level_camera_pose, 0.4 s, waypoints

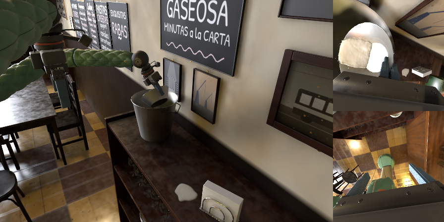R -276 234 529, 0 100 0, 53 0 -85, 110. L -27 473 1082, 50 86 -6, 52 -36 -77, 3. Camera 780, 0 47 88, 100 0 0
R431559382500600500553500415110 L493618521550586494552464423003

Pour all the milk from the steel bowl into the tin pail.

R431558382500600500553500415110 L492614523558580484550450430000
